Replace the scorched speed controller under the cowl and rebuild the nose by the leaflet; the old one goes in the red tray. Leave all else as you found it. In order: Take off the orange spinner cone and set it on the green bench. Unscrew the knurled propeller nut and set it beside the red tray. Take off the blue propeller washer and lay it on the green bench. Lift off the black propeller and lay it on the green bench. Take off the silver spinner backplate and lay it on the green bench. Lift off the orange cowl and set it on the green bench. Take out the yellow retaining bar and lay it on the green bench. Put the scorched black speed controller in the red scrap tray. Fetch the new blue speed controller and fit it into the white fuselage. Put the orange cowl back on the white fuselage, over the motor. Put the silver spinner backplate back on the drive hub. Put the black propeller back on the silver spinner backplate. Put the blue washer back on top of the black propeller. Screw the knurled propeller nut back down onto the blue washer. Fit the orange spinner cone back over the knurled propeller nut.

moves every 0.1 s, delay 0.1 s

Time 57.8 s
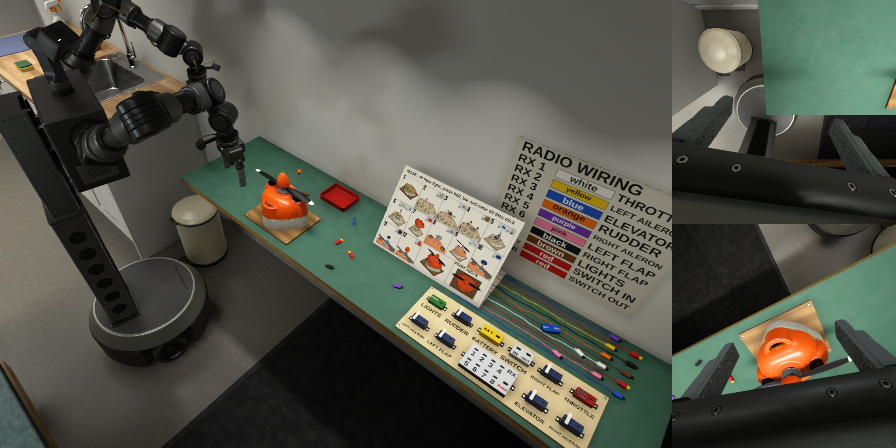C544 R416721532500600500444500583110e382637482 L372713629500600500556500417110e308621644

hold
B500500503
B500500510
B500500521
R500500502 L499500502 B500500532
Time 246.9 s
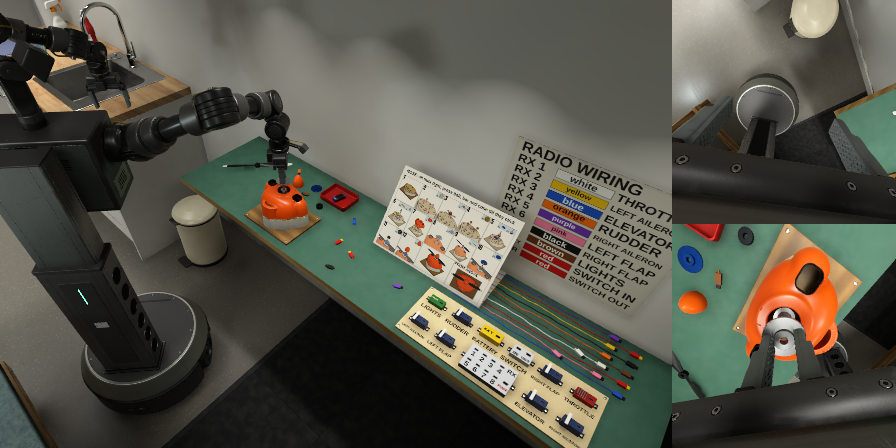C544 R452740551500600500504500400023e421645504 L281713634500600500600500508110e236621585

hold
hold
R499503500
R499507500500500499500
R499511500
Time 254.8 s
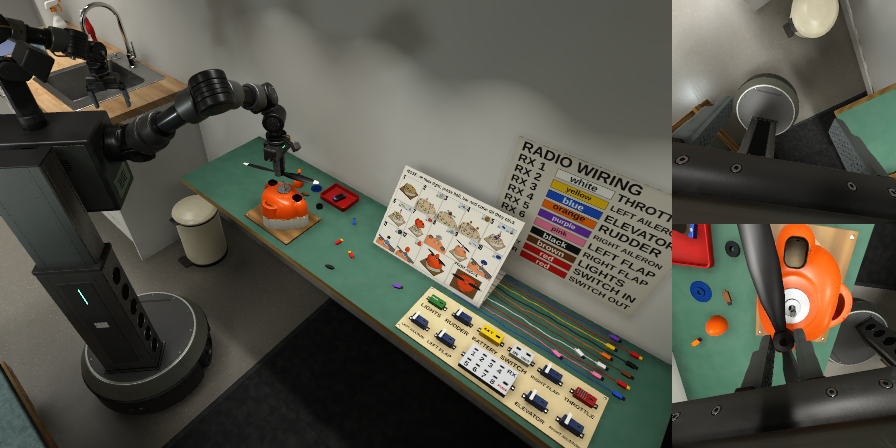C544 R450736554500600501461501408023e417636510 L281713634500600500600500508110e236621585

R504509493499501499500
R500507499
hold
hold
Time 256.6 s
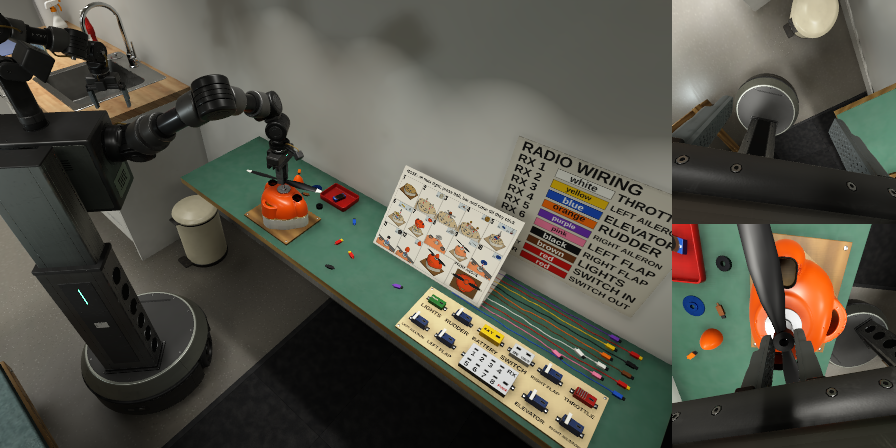C544 R452741551499600500459500409023e418639508 L281713634500600500600500508110e236621585

hold
hold
hold
R499499499
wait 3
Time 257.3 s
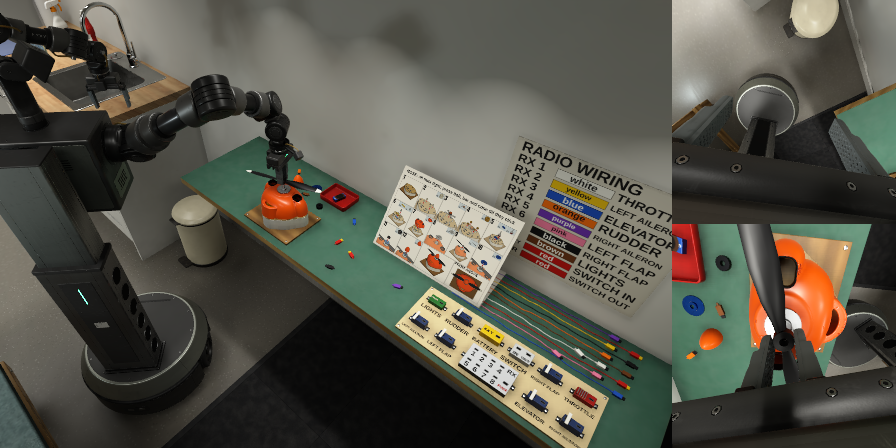C544 R452741551500600500459500409023e418639508 L281713634500600500600500508110e236621585

R500504500
R500508500
R500511500
R500512500
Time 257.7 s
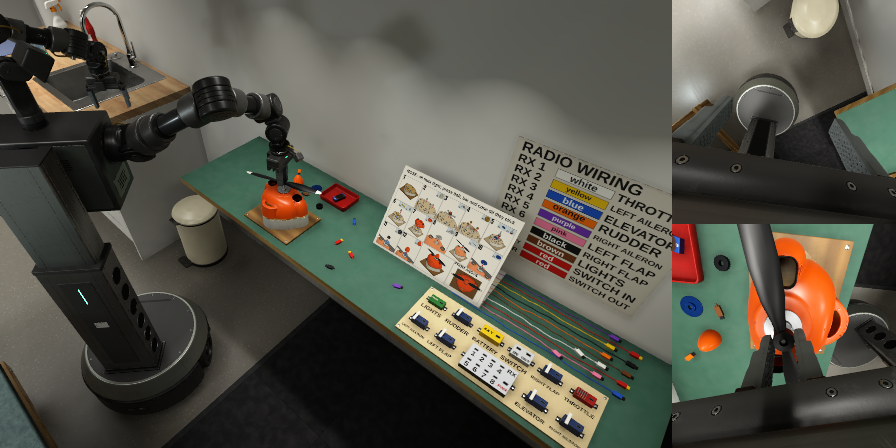C544 R452743551499600500459500409023e419640508 L281713634500600500600500508110e236621585

R499510500500501499500
R499507500
hold
R500501500
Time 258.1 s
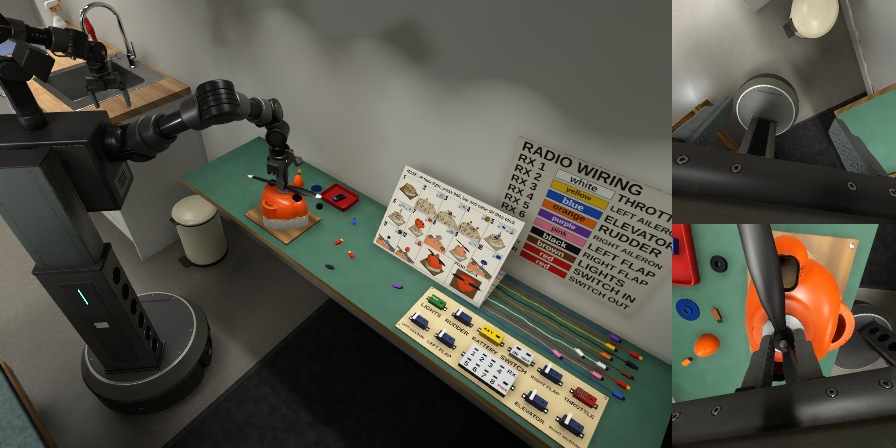C544 R452747551500600500458500409023e421642508 L281713634500600500600500508110e236621585

hold
hold
R500500500500500500515
hold
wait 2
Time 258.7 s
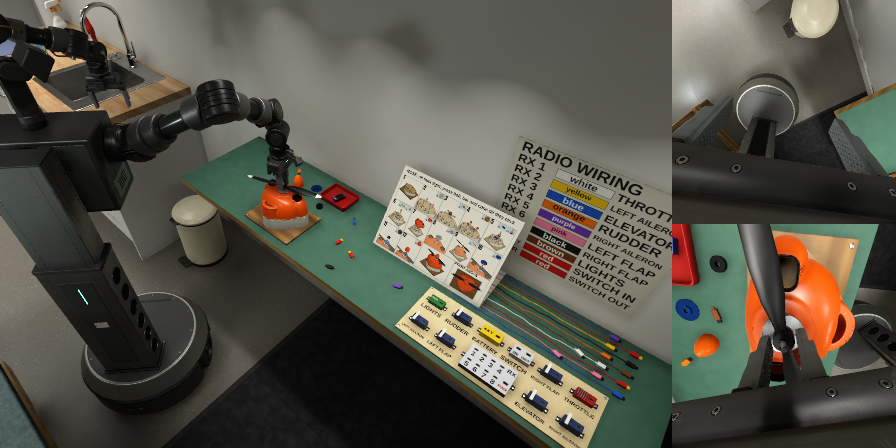C544 R452747551500600500458500409035e421642509 L281713634500600500600500508110e236621585

hold
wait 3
R500488500
R501477501
R504473507
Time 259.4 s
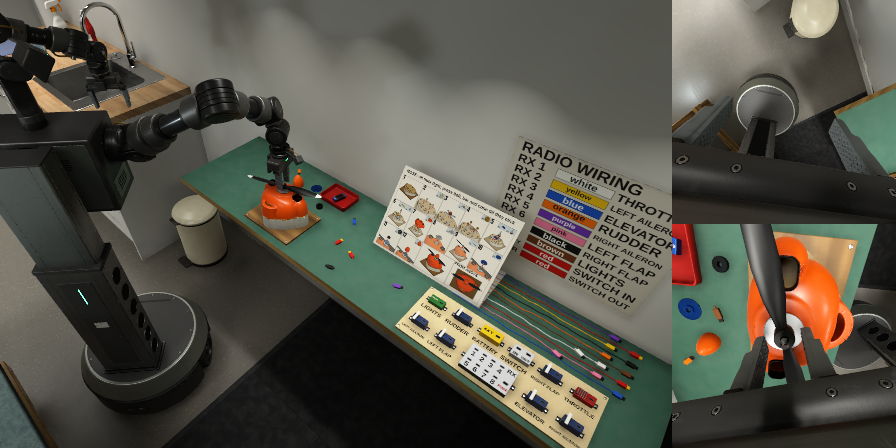C544 R452744551500600500459500409038e420641508 L281713634500600500600500508110e236621585

R509478516500502500496
R518494528500503501500
R526510539500504501500
R531525546500505500500
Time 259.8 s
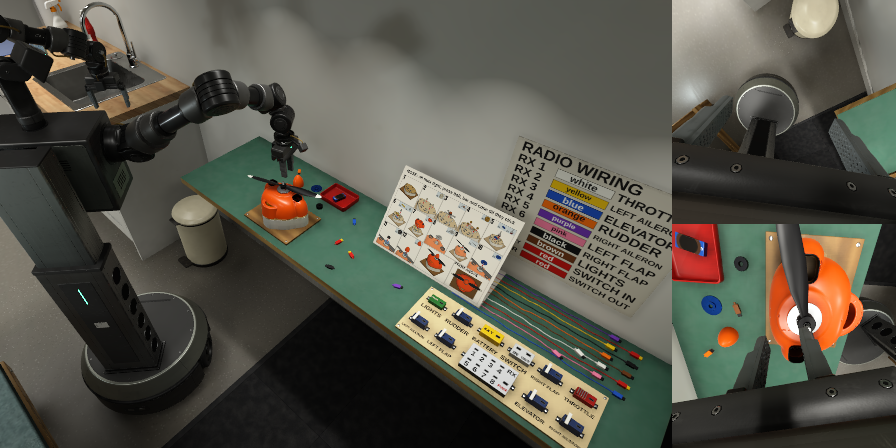C544 R458738559500600500456500410034e420639514 L280713634500600500600500508110e236621585

R531534547500505499500
R529540545500505499500
R527542542500505499500
R524543537500504499500
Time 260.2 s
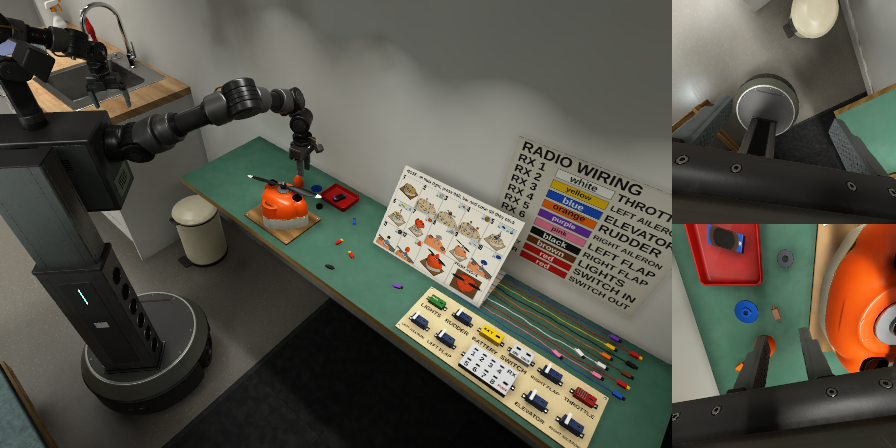C544 R471752579499600500449499414034e431653534 L281713634500600500600500508110e236621585

R521542532500503499500
R516538523501503499500
R510530513
R504517506
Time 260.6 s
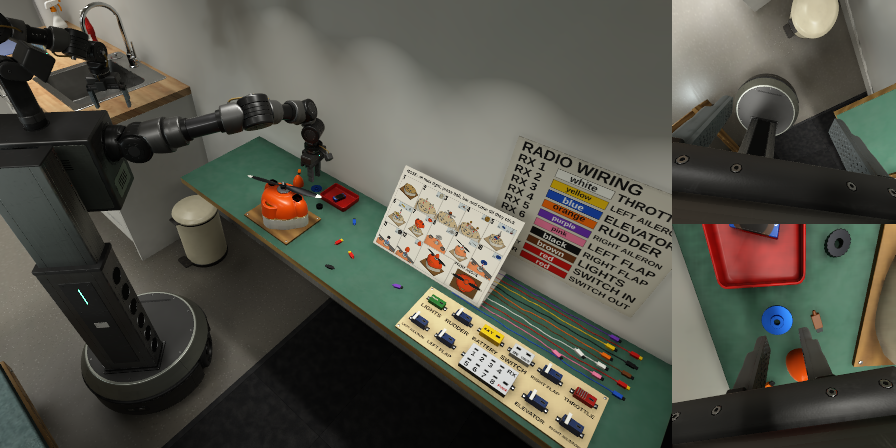C544 R479769590499600500445499416034e436673550 L281713634500600500600500508110e236621585

R501506501
hold
hold
R500500501
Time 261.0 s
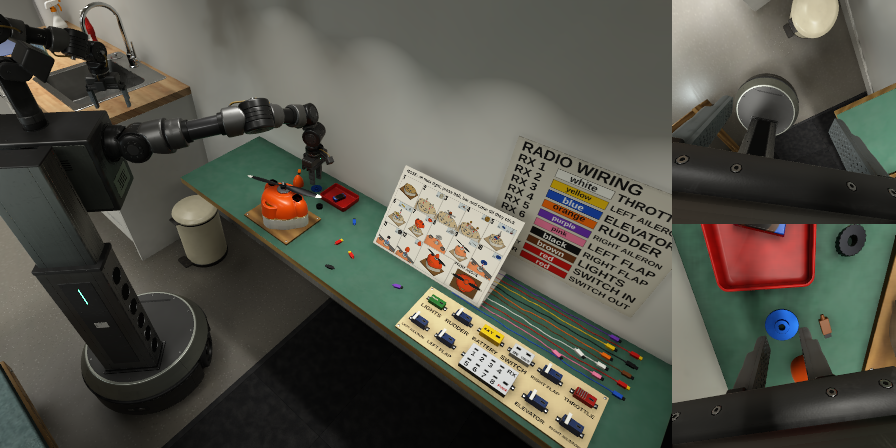C544 R479772591500600500445500416034e436677552 L280713634500600500600500508110e236621585

hold
hold
R500510500
R501520501500501500497
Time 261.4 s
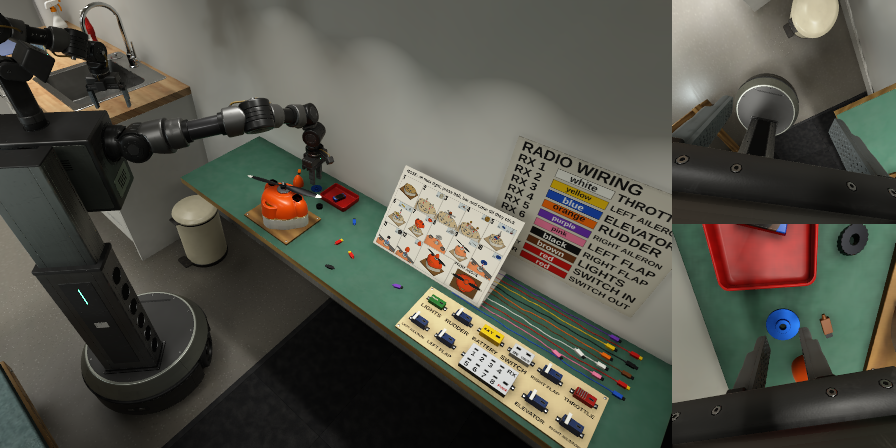C544 R480772591500600500445500416034e436677552 L281713634500600500600500508110e236621585

R501523500
R501518501
R500510501
R500503500500500500497
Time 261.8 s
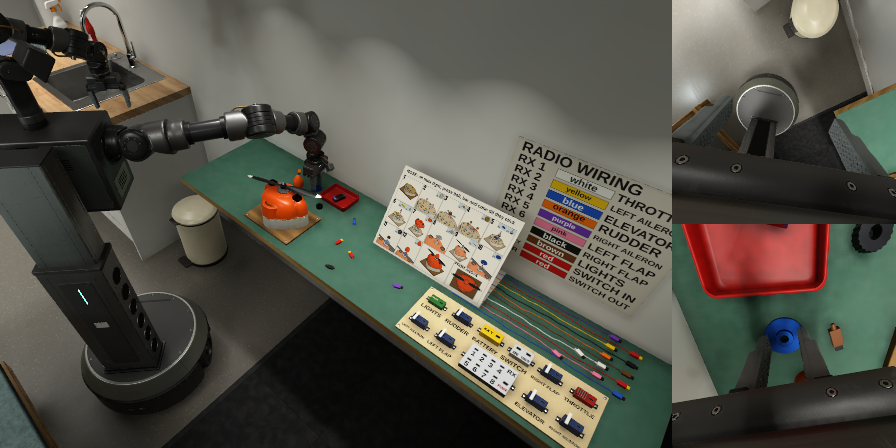C544 R480781591500600500445500417031e437683554 L281713634500600500600500508110e236621585

hold
R500499500500500500497
hold
R500500500500500500497
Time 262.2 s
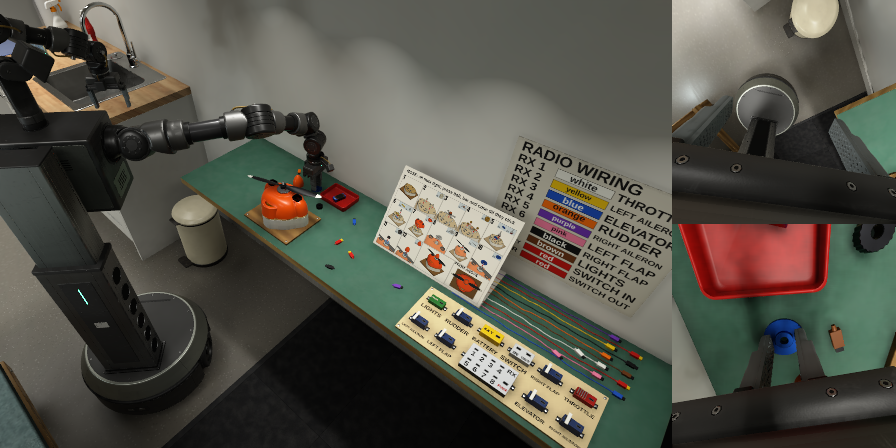C544 R480781591500600500444500417025e436684555 L280713634500600500600500508110e236621585

hold
R499499500500500500497
hold
R500499500500500500497
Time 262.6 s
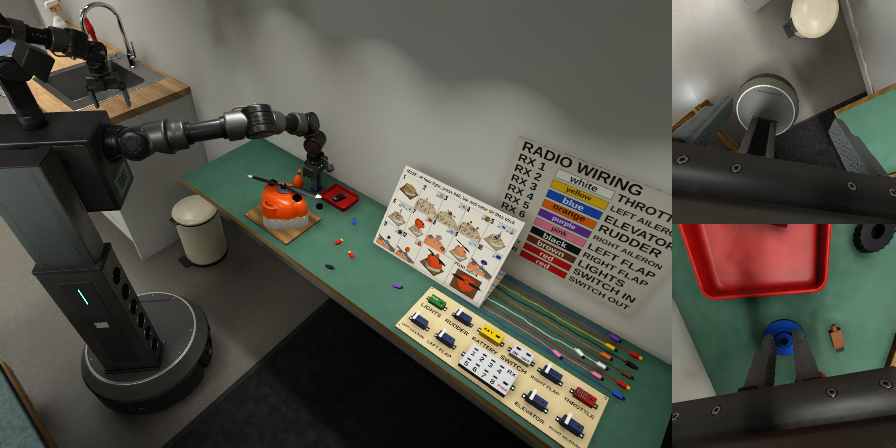C544 R480781591500600500444500417020e436684555 L281713634500600500600500508110e236621585

R500498500
R500492499
R499484499500500500496
R496477497500500500508
R494473493e499474487
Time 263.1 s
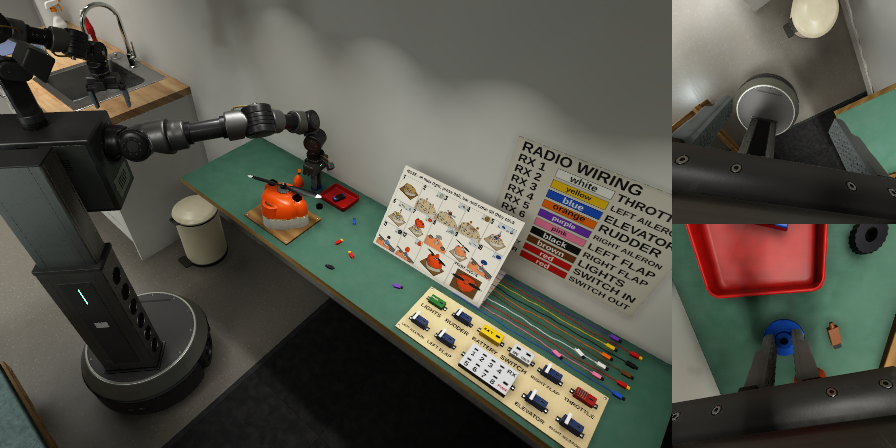C544 R480777591500600500444500417019e437680553 L281713634500600500600500508110e236621585

R493472490e498470485
R490468484
R484461476
R479456468
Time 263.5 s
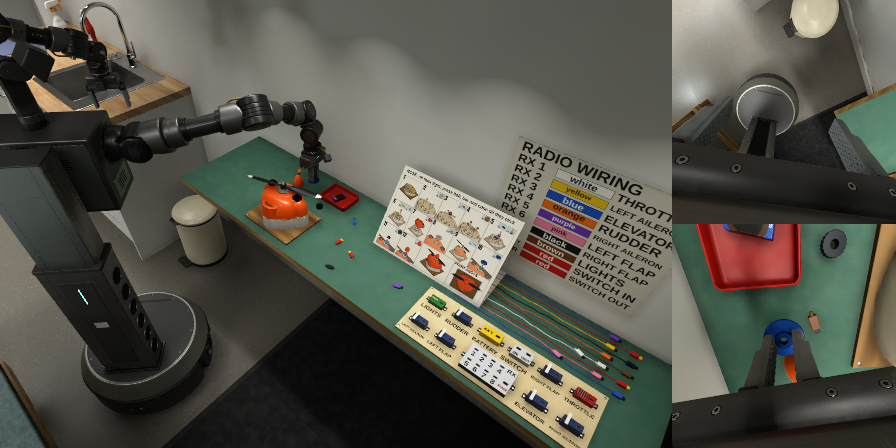C544 R477766587500600500445500417019e436670547 L281713634500600500600500508110e236621585

R476456463
R474458461
R473461461
R473465460
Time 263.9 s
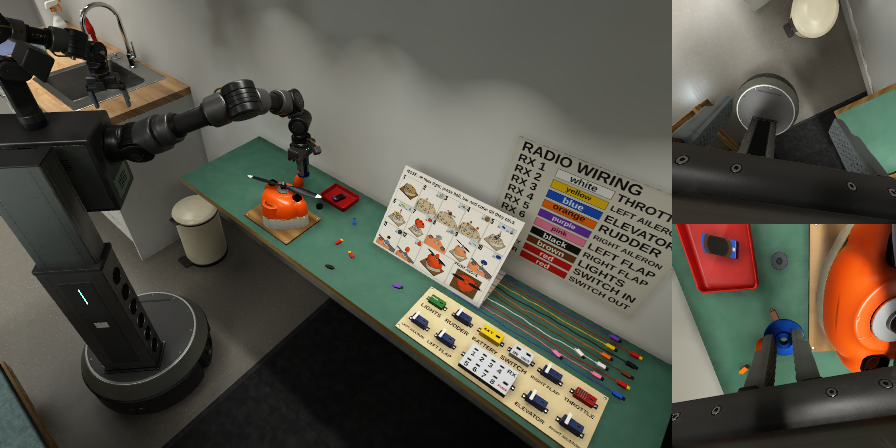C544 R466746571500600500444500417019e428647525 L280713634500600500600500508110e236621585

R472470459e477474455
R474478462e479482459
R479489469
R486501479
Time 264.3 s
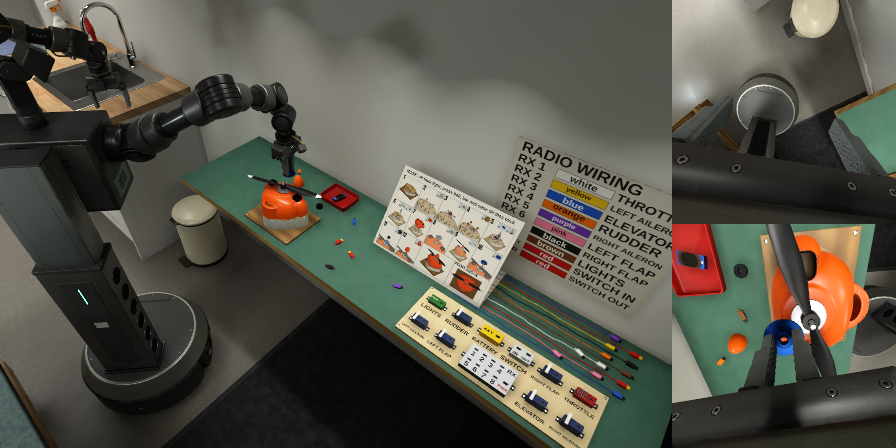C544 R456736556500600500444500417019e420640511 L281713634500600500600500508110e236621585

R494510491
R499511498
hold
hold
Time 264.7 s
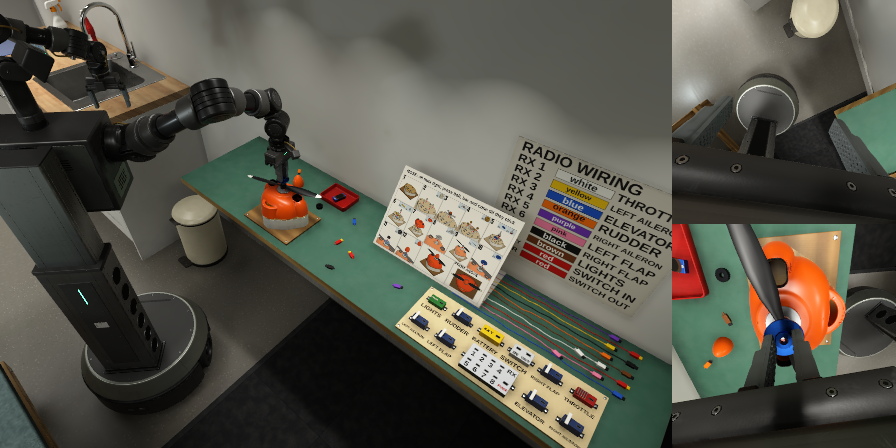C544 R452739551500600500444500417019e419640506 L281713634500600500600500508110e236621585

hold
R499499500
hold
R500501501500500500506
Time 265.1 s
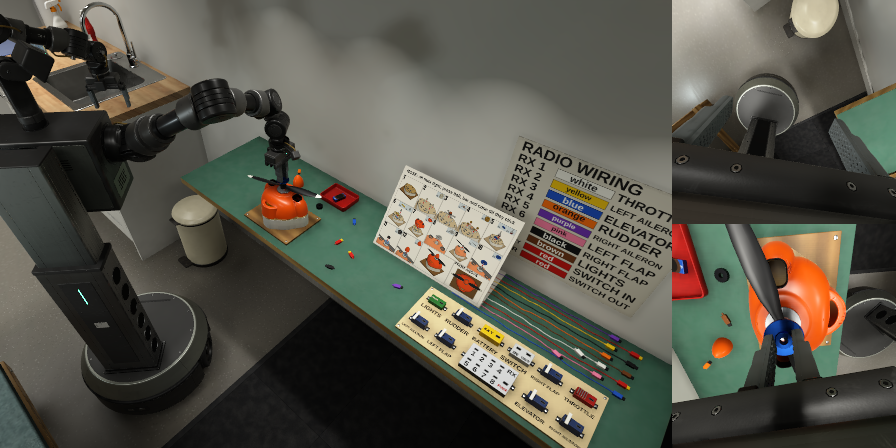C544 R452739551500600500444500417019e419640506 L280713634500600500600500508110e236621585

R500503500
R499504500
R499504500
R500503500
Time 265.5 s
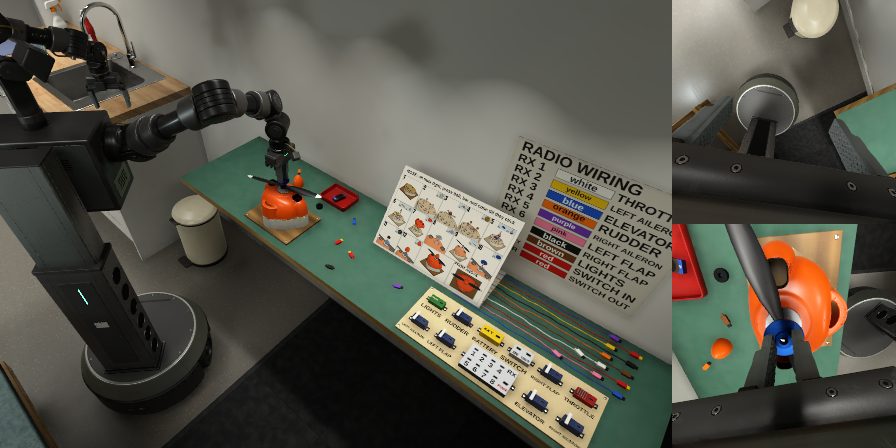C544 R452740551500600500444500417019e419641506 L281713634500600500600500508110e236621585

hold
hold
hold
hold
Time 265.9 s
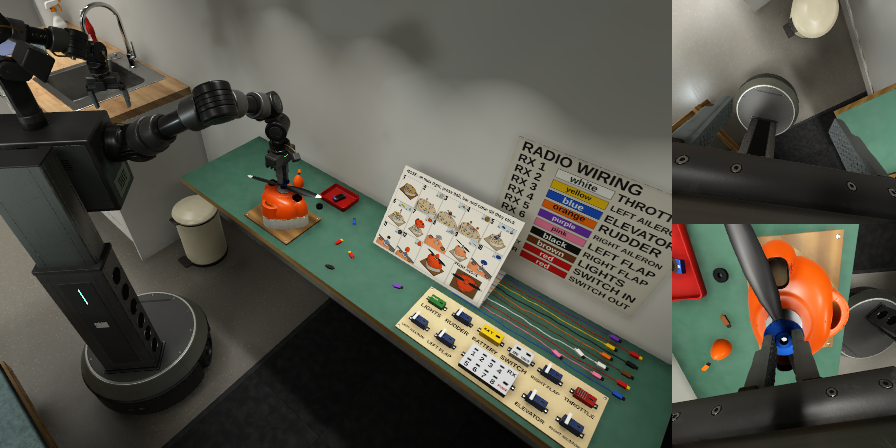C544 R452741551500600500444500417019e419642506 L281713634500600500600500508110e236621585

R499503499
R499507499
R500508500
R500507500
hold
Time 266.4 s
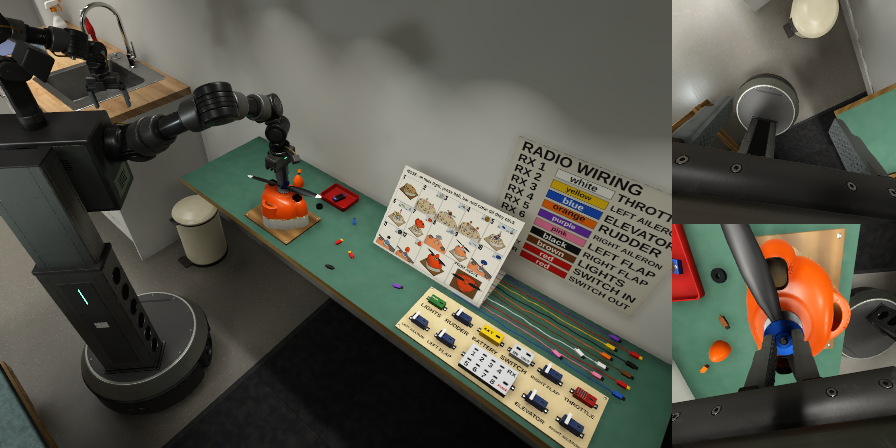C544 R452744551500600500444500417019e421643506 L281713634500600500600500508110e236621585

hold
hold
hold
R500500500500500500515
hold
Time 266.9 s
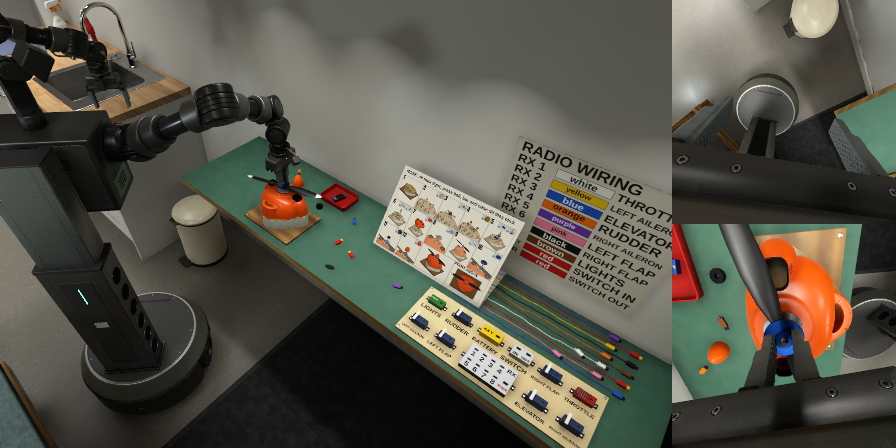C544 R452744551500600500444500417019e421643506 L281713634500600500600500508110e236621585

hold
hold
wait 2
R500490500500499499500
R501482501500497499500
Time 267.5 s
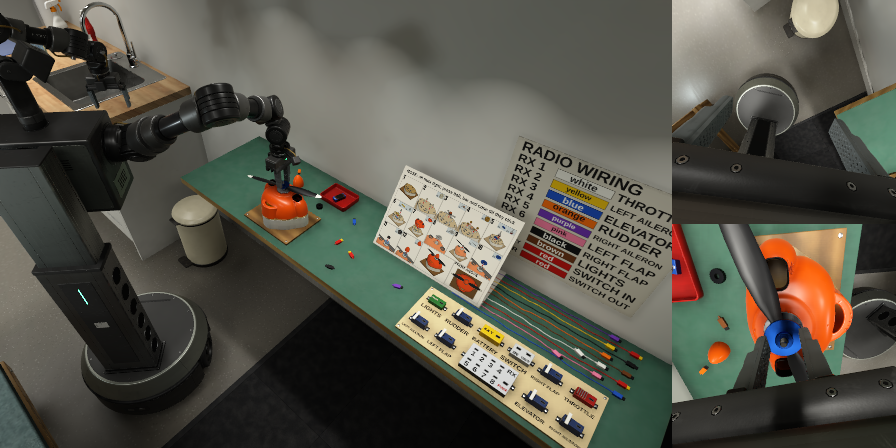C544 R452744551500600500444500417034e421643506 L281713634500600500600500508110e236621585

R507480503500490500500
R514485505500482500504
R522494508500473500500
R526502510500466500500
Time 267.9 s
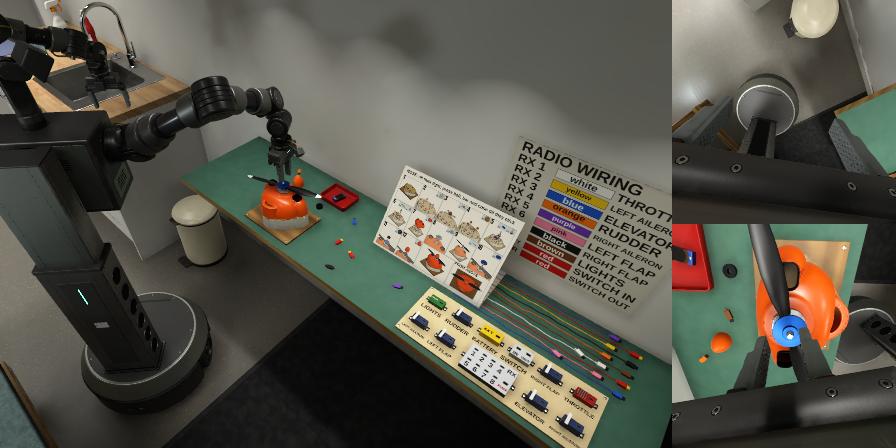C544 R455737552501600500457500410038e419639508 L280713634500600500600500508110e236621585

R529508511500463500500
R528512511500463500500
R528517510500463500500
R528523510500463500500
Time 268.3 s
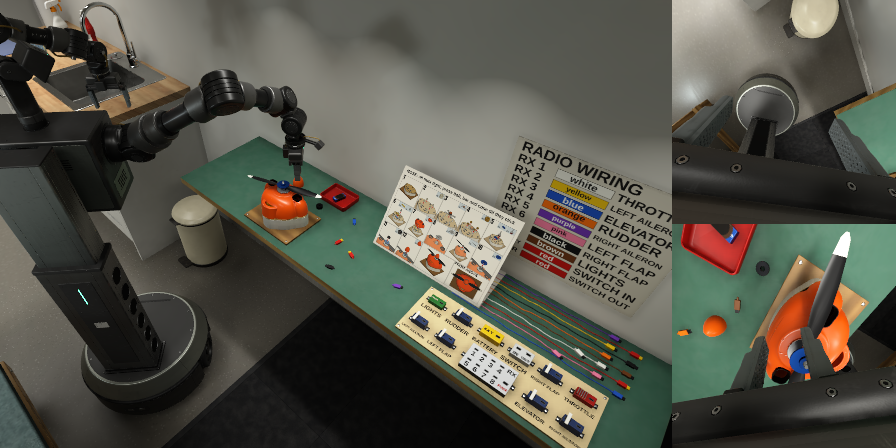C544 R467740556500600500507500400038e423641519 L281713634500600500600500508110e236621585

R528533511501463499500
R527542511501464499500
R522550508500470499500
R516553506500478499500
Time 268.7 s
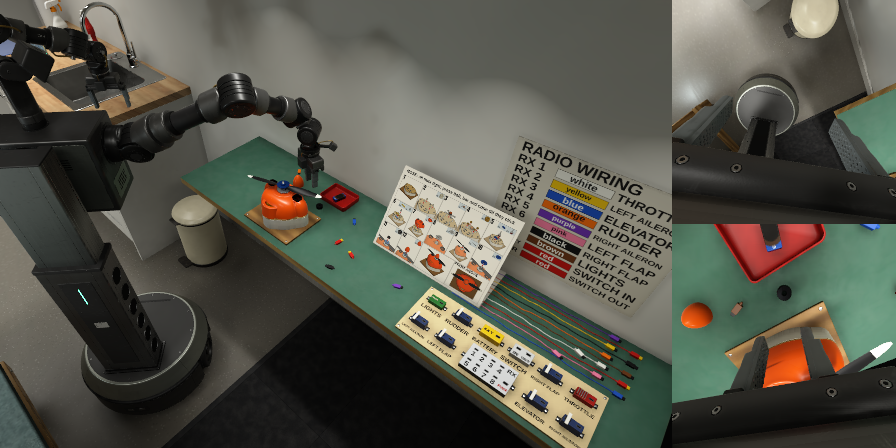C544 R480755561500600500562500421038e431654534 L281713634500600500600500508110e236621585

R509545503500488499500
R503533501500495499500
R500517500
hold
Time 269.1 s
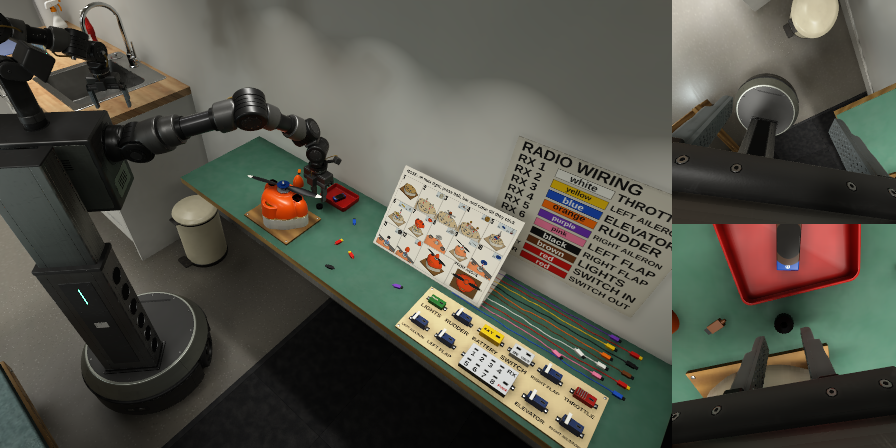C544 R483772562500600500573500432038e435664538 L281713634500600500600500508110e236621585

hold
hold
hold
R500510500
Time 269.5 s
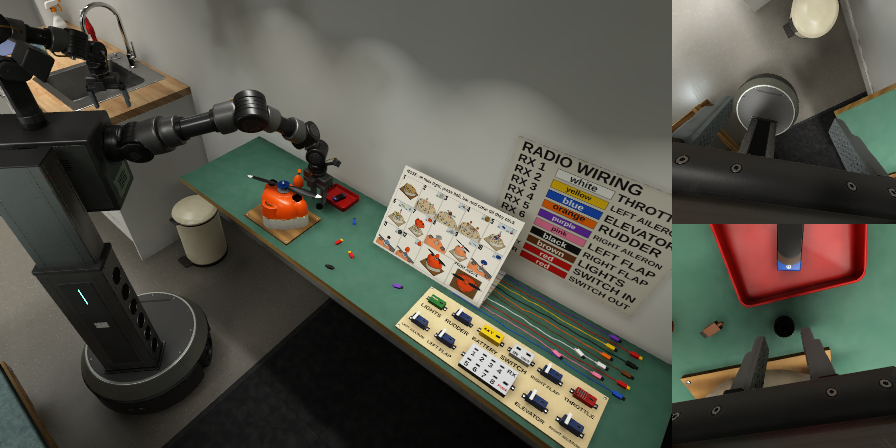C544 R483773562500600500573500432038e435665538 L281713634500600500600500508110e236621585

R500520501501500500497
R500522501
R500518500
R500510499
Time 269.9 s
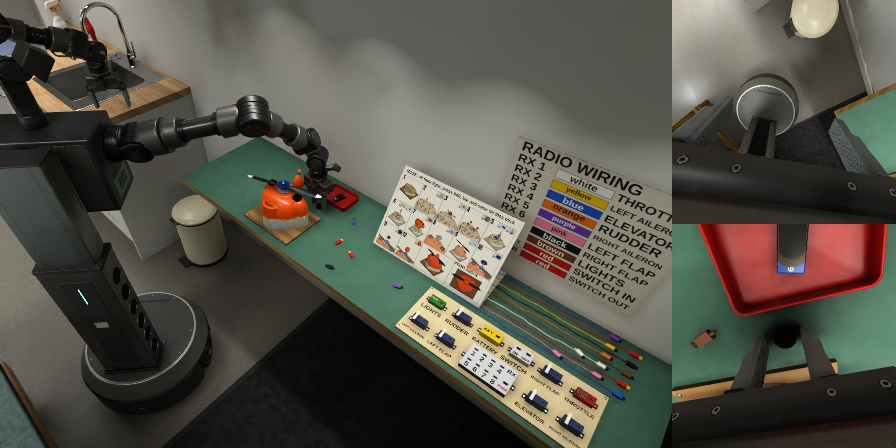C544 R484780562500600501573500432038e436670539 L281713634500600500600500508110e236621585

hold
R499499500
R499500500500500500496
hold
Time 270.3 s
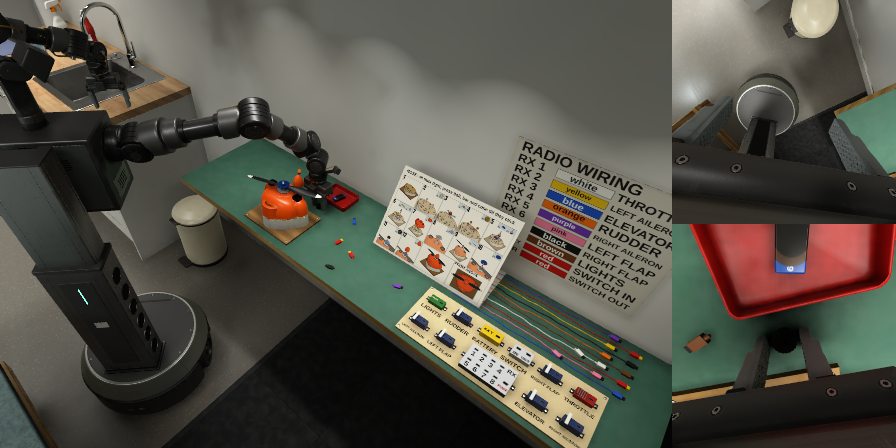C544 R483782562500600501573500432034e437672539 L280713634500600500600500508110e236621585

R500500500500500500497
hold
R499499500500500500497
hold
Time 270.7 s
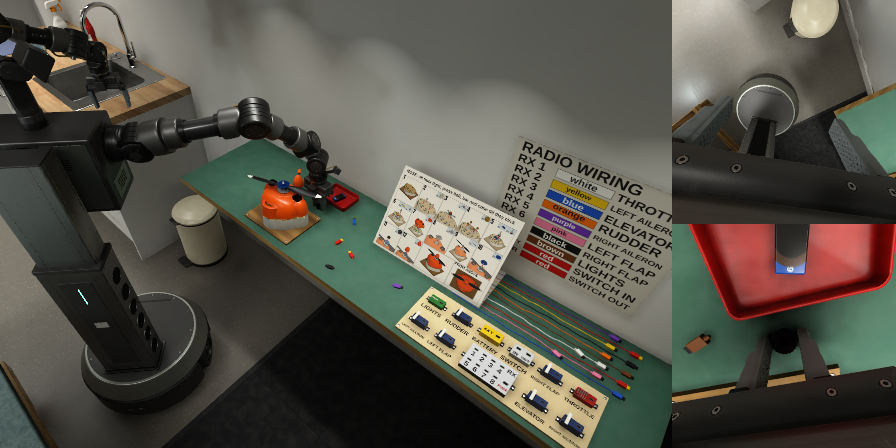C544 R484782562500600501573500432028e437672539 L281713634500600500600500508110e236621585

R500500500500500500497
hold
R500500500500500500497
R500498500
R500489500
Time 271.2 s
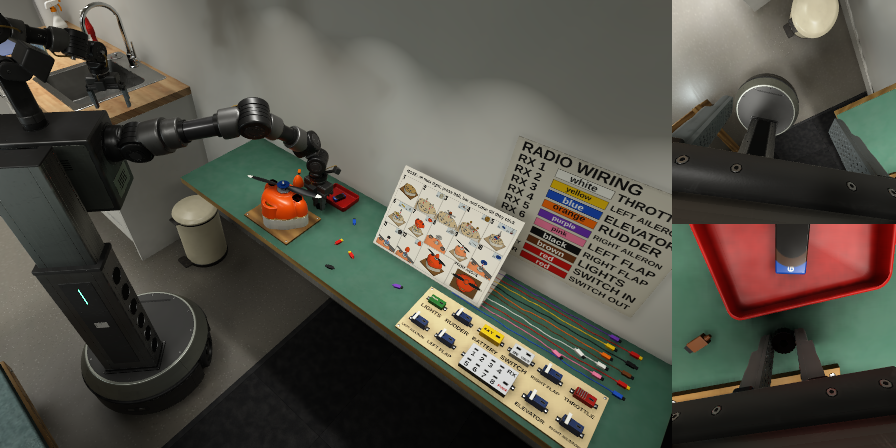C544 R483782562500600501573500432025e437672539 L281713634500600500600500508110e236621585

R499476500500500500496
R498458499500498500508
R496444498500494500500
R493435497500489500500
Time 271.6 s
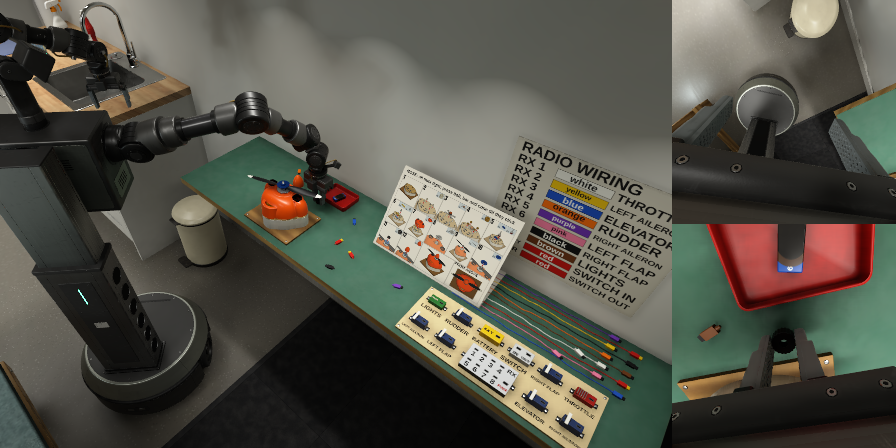C544 R483773562500600501574500433025e435664538 L281713634500600500600500508110e236621585

R489434496499483501500
R484440494499474501500
R480447492500466501500
R478459492500463501500e475462493
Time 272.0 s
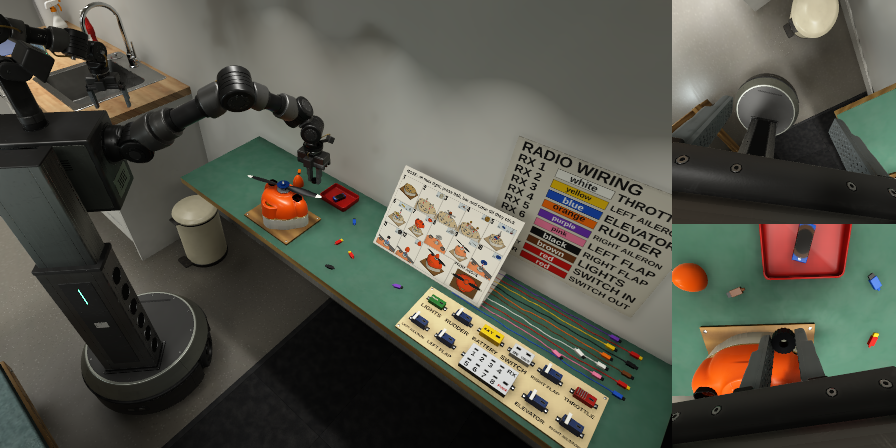C544 R478744560501600500591499459025e423639535 L281713634500600500600500508110e236621585

R477470491500461501500
R477481491500461501500
R478488491500462501500
R478494492500462500500
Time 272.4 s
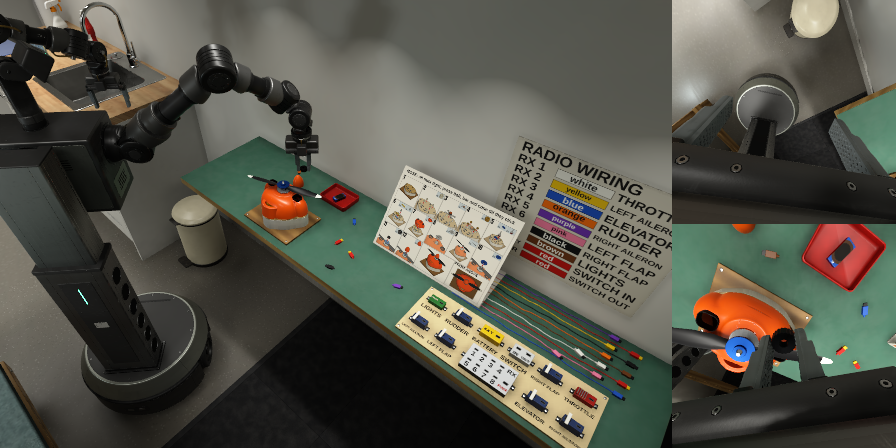C544 R470733557500600500600500507025e416629533 L280713634500600500600500508110e236621585

R477499491500461500500
R477503491500461500500
R478507491500462501500
R479511492500465501500
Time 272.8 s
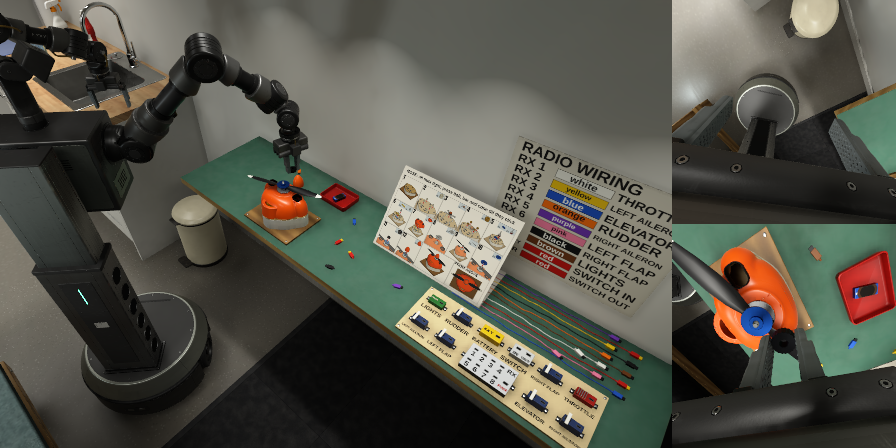C544 R460732554500600500581500559025e409622534 L280713634500600500600500508110e236621585

R482514493500470500500
R488515495500480500500
R494514497500490500500
R498509499
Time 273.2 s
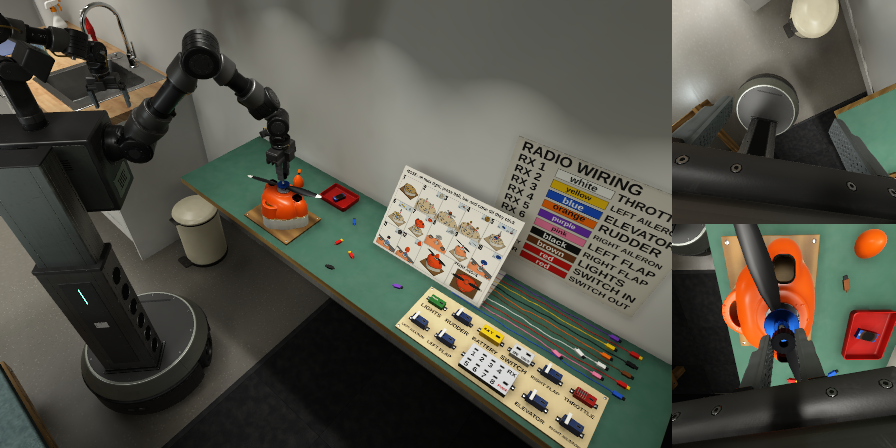C544 R453737551500600500548500587025e408621535 L281713634500600500600500508110e236621585

R499503500500499500500
hold
hold
hold
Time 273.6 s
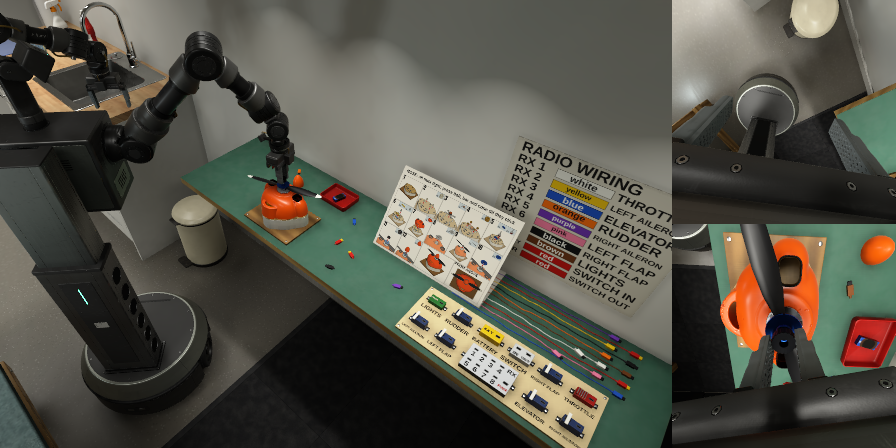C544 R452740551500600500545500589025e409622535 L281713634500600500600500508110e236621585

R500502500500500500506
R500504500
R500505500
R500504500
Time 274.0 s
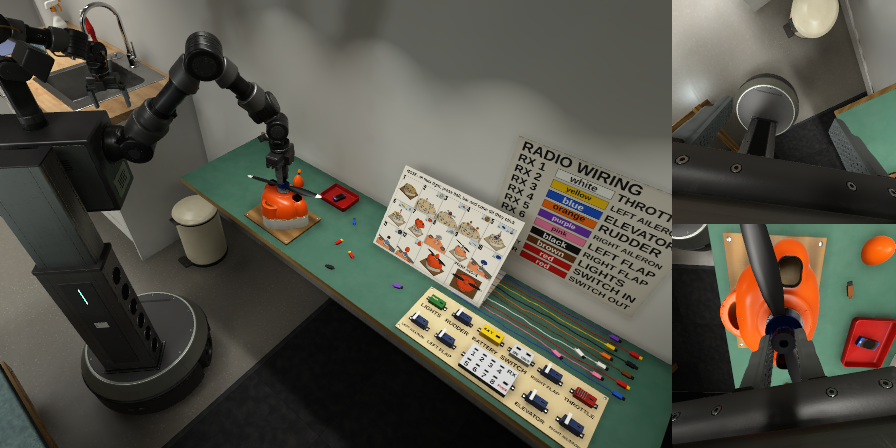C544 R452741551500600500545500589025e410623535 L281713634500600500600500508110e236621585

hold
hold
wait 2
R499504500500500500490
R500507500500502500500
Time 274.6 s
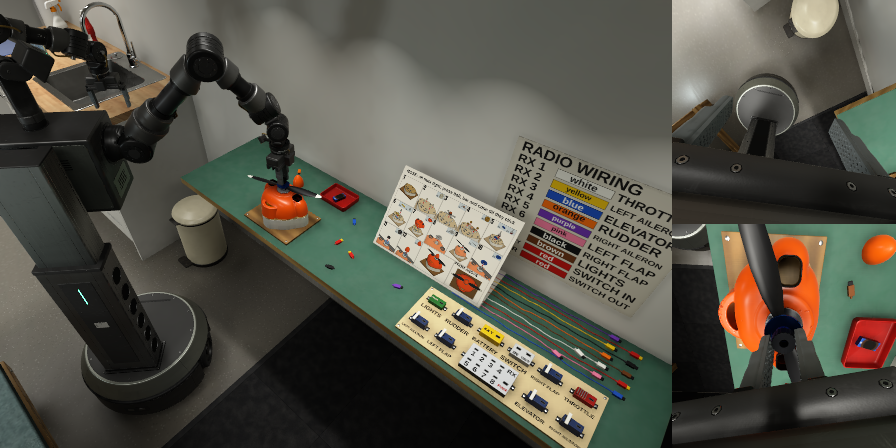C544 R452741551500600500545500589025e410623535 L280713634500600500600500508110e236621585

R500510500500509500500
R500512500500518501500
R500512500500535501500
R500510500500551501500
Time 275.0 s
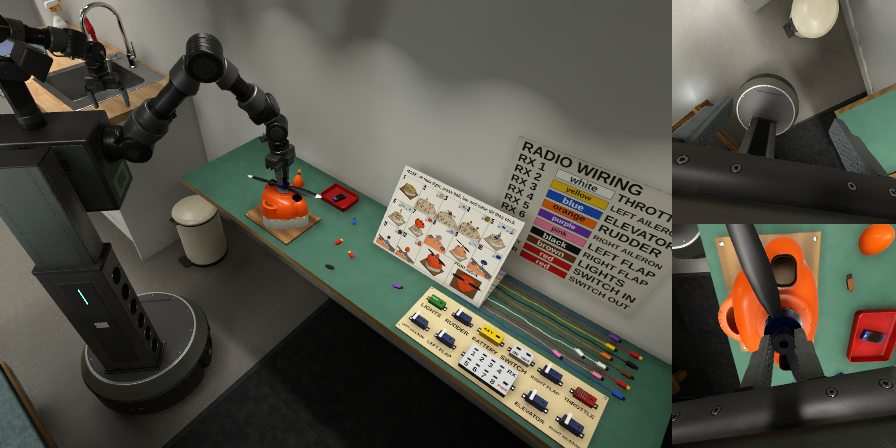C544 R452742551501600500557499582024e411624535 L280713634500600500600500508110e236621585

R500509500500559501500
R500508500500561501500
R500508500500560501500
R500508500500561500500
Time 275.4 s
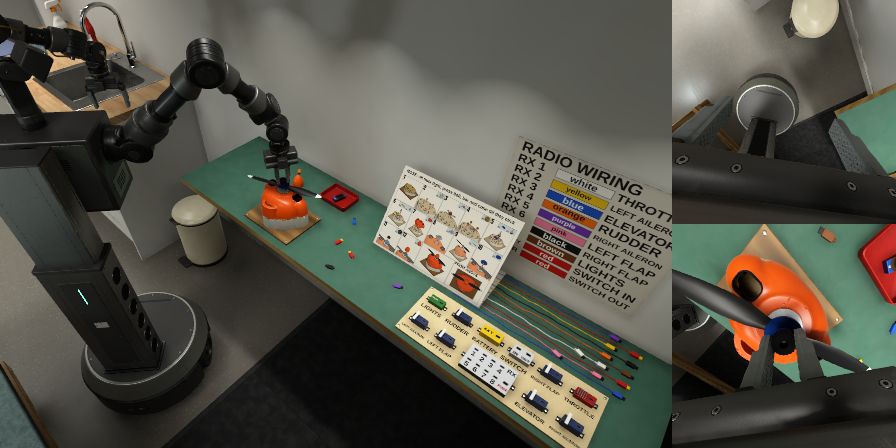C544 R452742551500600500598500518024e413626529 L280713634500600500600500508110e236621585

R500508500500560500500
R500508500500560501500
R501508500500561501500
R501508500500560500500
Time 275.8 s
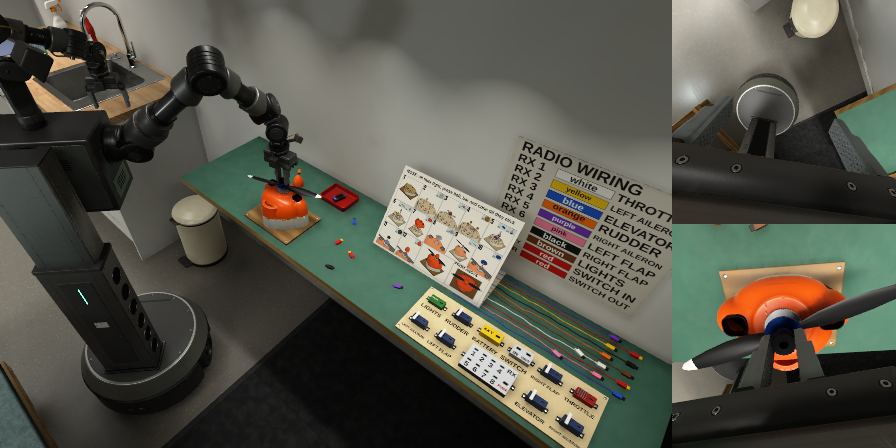C544 R452742551500600500577500436024e414628523 L280713634500600500600500508110e236621585

R501508500500561500500
R501508500500560501500
R501508500500561501500
R501508500500560500500
